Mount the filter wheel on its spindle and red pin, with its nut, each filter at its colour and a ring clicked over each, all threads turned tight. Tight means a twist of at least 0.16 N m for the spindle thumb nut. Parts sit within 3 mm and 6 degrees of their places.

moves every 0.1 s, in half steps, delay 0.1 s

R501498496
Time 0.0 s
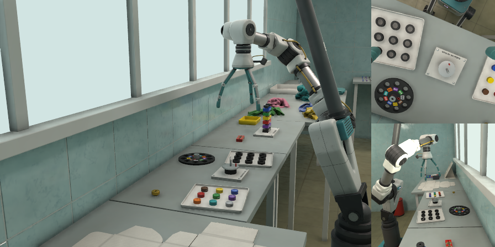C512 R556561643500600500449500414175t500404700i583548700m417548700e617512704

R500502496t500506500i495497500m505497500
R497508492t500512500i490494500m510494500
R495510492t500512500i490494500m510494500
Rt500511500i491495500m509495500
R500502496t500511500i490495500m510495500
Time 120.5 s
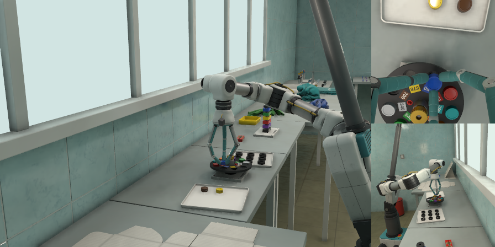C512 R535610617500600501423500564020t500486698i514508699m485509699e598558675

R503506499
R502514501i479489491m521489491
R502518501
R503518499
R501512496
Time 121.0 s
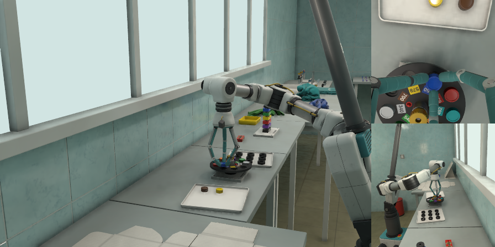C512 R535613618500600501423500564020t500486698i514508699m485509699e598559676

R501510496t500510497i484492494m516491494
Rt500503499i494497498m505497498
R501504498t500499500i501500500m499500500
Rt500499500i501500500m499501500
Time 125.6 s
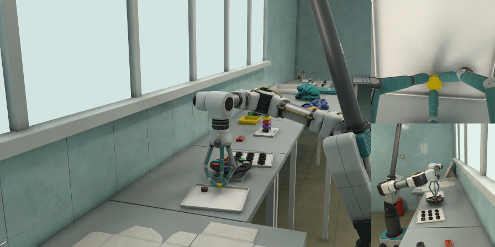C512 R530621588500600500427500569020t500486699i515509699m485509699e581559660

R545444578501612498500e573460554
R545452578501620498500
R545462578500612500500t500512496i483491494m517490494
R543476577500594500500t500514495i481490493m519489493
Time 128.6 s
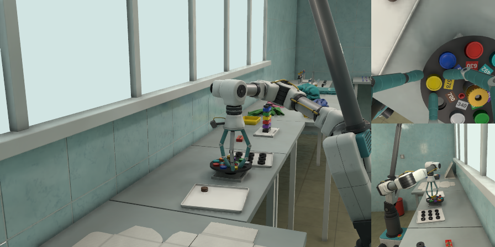C512 R544615615500600500525500597036t500476699i521512699m478513700e604554679

R441476443
R421486426
R414500419
R412512416
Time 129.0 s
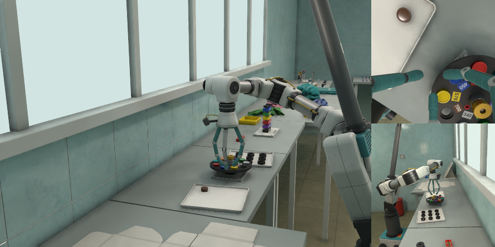C512 R536611607501600500525500597036t500476699i521512699m478513700e595551671

R414522417501502503500
R423532427
R438540439
R461538461499500502500
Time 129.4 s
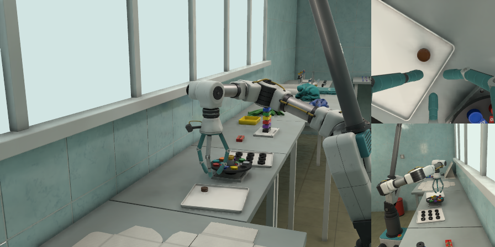C512 R522614595501600501526499597036t500476699i521512699m478513700e581552657

R480530479e484514485
R495518492
R500506496
hold
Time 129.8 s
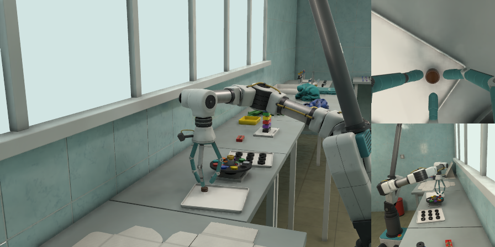C512 R515620589500600500526500597036t500476699i521512699m478513700e576554653

hold
R501498498
R501500498
R501508498
R501518498
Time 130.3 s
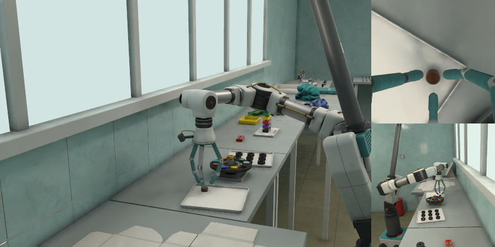C512 R515621589500600500526500597036t500476699i521512699m478513700e576554653

R501524498
R501522498t500503500i498499500m503498500
R501514498t500505500i496497500m505497500
R501508496
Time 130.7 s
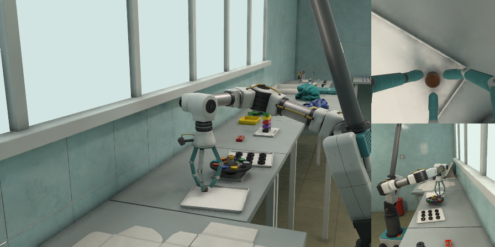C512 R515624589500600500526500597035t500476699i521512699m479512700e576556653

Rt500505500i496498500m505497500
Rt500505500i496498500m505497500
Rt500505500i496498500m505497500
R501498498t500501499i499499499m502499499
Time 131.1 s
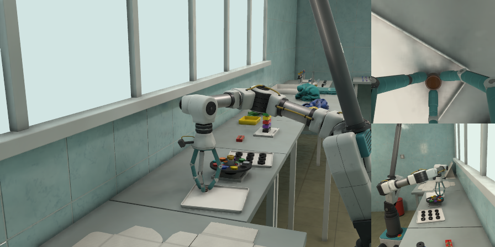C512 R515626589500600500526500597023t500483700i516509700m485509700e576556653

Rt500507497i491495496m509494496
Rt500513495i483490493m517490492
Rt500517495i479488492m521487491
R504492500t500516495
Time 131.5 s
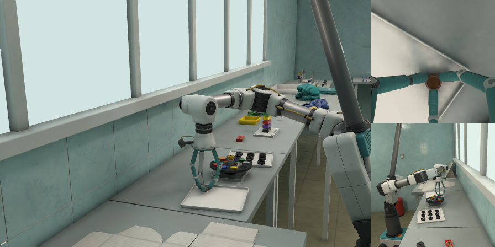C512 R515626589500600500526500597021t500484699i515509699m486508699e576557653

R509480504
R525466518500502500500
R548452536500506500500
R570444553500512500500t500513496i483490494m517490494
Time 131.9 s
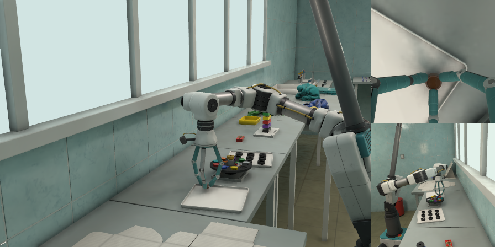C512 R517622591500600500527500596020t500485699i515509699m486508699e577555655

R583442562500520500500t500510497i486491495m514491495
R588446566500528500500
R591450570501532498500e587478568
R593456571501532498500e594480567
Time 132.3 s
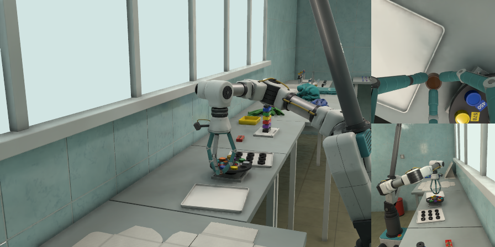C512 R531613602499600500538500592020t500484699i515509699m486508699e589551666

R594462573501532498500
R592476568501526498500
R583492562501520498500
R563508548501512498500
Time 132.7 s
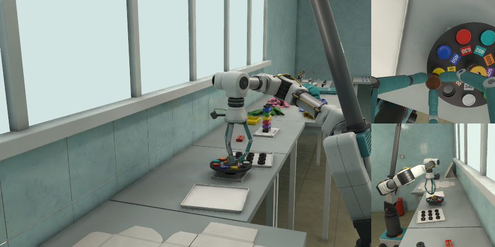C512 R547607614499600500554500584020t500484699i515509699m486508699e606548677

R540518529
R519518512
hold
R501502498501500498500
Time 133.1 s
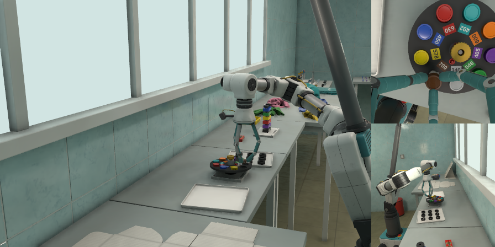C512 R554610620500600500557500582020t500484699i515509699m486508699e615551683

hold
hold
R501506498
R501512498
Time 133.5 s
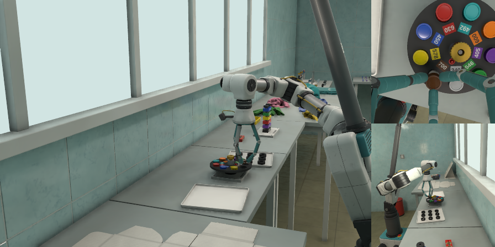C512 R554611620500600500557500582020t500484699i515509699m486508699e615551683

R501518498
R500518500
R501514498
R501510498t500508498i489493496m511493496
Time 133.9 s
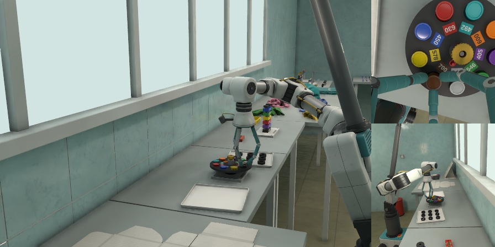C512 R554614620500600500557500582020t500484699i515509699m486508699e615553683

Rt500503499i496498499m504498499
R501502496t500499500i501500500m499500500
Rt500499500i501501500m499501500
Rt500498500i501501500m498501500
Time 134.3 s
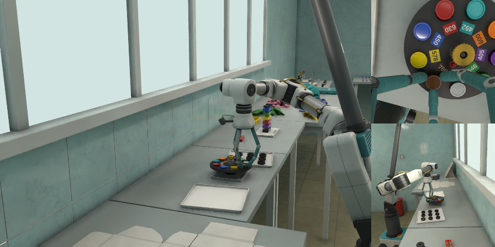C512 R554615620500600500557500582022t500483699i516509699m485509700e615554683

Rt500498500i502501500m498501500
Rt500495500i504502500m495503500
Rt500495500
hold
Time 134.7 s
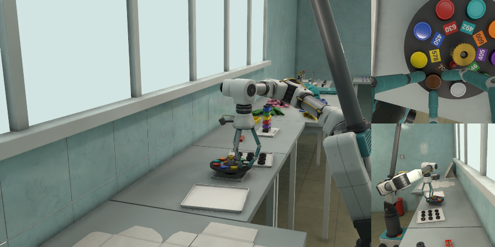C512 R554615620500600500557500582029t500480699i518511699m482511700e615554683

R501496498
R499484502
R499472513t500497500i503502500m497501500e517490505
R499462542500496500500t500496500i504502500
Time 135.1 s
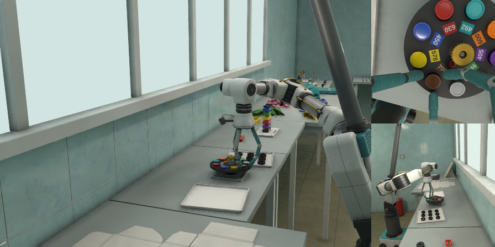C512 R554615620500600500557500582035t500476699i521512699m479512700e615553683

R501460575500492500500m497501500
R500472605500484500500
R499486618502478501500
R500504622502474501500
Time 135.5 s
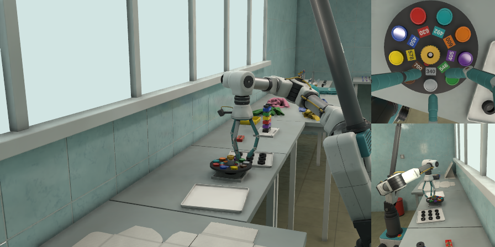C512 R554608634500600500552500585043t500472699i524514699m476514700e622553686

R500512622502472501500e559532525
R498524621500472500500e554530521
R499532618502474501500
R499542603502478501500
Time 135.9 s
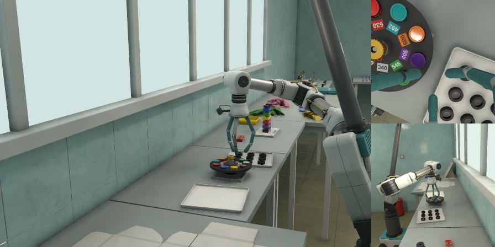C512 R554611655500600499538501593043t500472699i524514699m476514700e632558690

R500546584502484501500
R500542554
R500534528
R501518509
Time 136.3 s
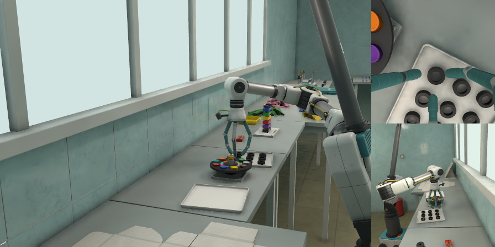C512 R553619669500600499529501596043t500472699i524514699m476514700e637564693

R500508500
hold
hold
hold
R501506496
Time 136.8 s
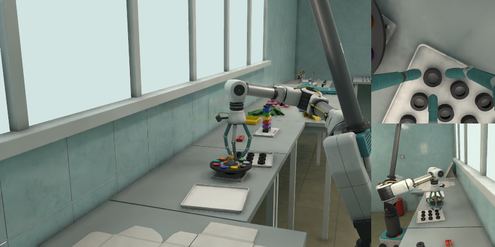C512 R553621670500600500529500596043t500472699i524514699m476514700e638565693

R502516494
R502522494
R500520496t500502500i498499500m503498500
R499514497t500504500i496498500m505497500
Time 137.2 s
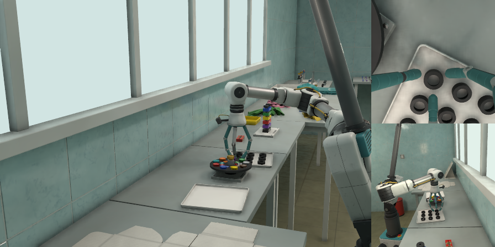C512 R554624670500600500529500596043t500472699i524514699m476514700e638566693

R501508498
Rt500504500i496498500m505497500
R501500496t500504500i496498500m505497500
Rt500504500i496498500m505497500
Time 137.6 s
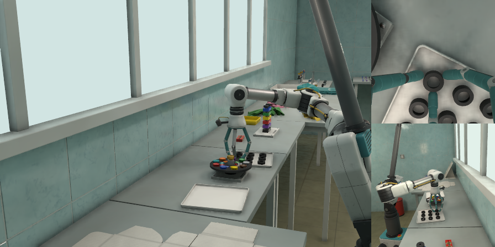C512 R553626670500600500529500596033t500477699i520512699m481511700e638567693

Rt500500501i499499500m502499499
Rt500506498i491495497m509495496
Rt500512496i483490494m517491493
R501498498t500517494i479488492m521488492
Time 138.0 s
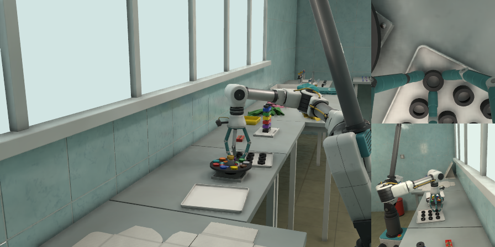C512 R553626670500600500529500596028t500479699i519511699m484509699e638567693

hold
Rt500515495i479487492
hold
Rt500514496
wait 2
R502482494
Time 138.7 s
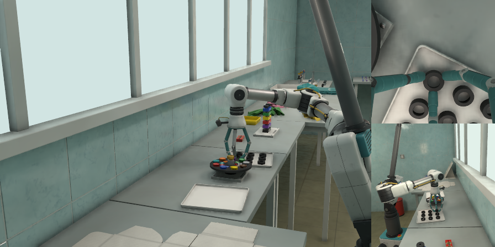C512 R553626670500600500529500596027t500480698i518511699m485509699e638567693

R503464486
R506440457500494500500
R509428428500486500500e480466490
R513424402500474500500
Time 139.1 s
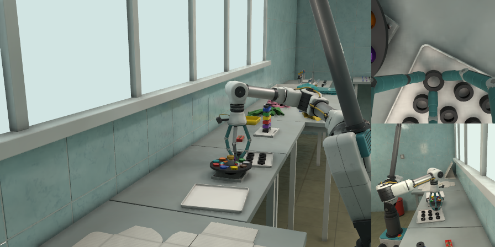C512 R554622668500600500529500596027t500480698i518511699m485509699e638565693

R515430385500466500500
R518442376501462498500i480486492m520490493
R517456374501462498500
R517474380500468500500
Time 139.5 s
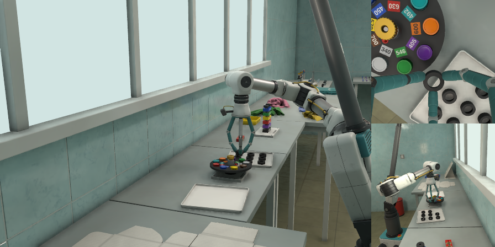C512 R556610650500600500512500599027t500480698i518511699m485509699e632558691

R516494393500476500500e461484485
R513512423
R507520455498494499500
R504516480
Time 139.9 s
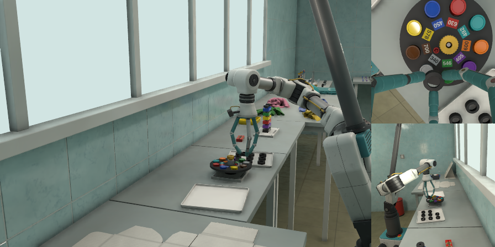C512 R558607633499600501496499600027t500480698i519511699m485509699e624554687

Ri478487492m518488493
hold
R501498498
hold
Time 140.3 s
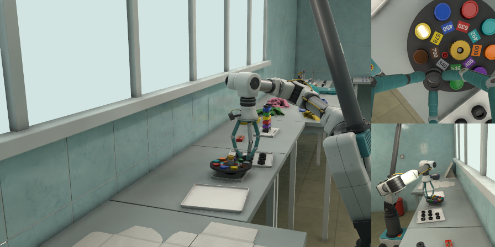C512 R559610629500600500495500600027t500480698i518511699m485509699e623555687

hold
Ri480486491m520490492
R501502498
R499510497
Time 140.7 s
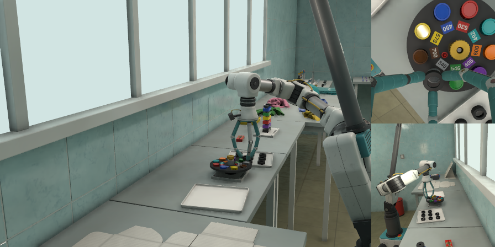C512 R559610630500600500495500600027t500480699i518511699m484509699e624556687

R498516499
R498518499
R501516498
R501514498
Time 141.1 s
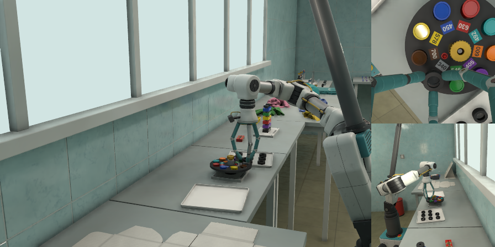C512 R559613630500600500495500600027t500480699i518511699m485509699e623557688

R501510498
R499506497
hold
R501500496
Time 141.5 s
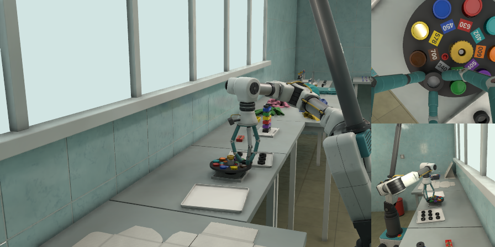C512 R559615630500600500495500600027t500480699i518511699m485509699e624558688

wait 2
Rt500511497i485490494m514492495
Rt500504499i495496499m505497499
R501500498t500499500i501500500m499500500
Rt500499500i501501500m499501500
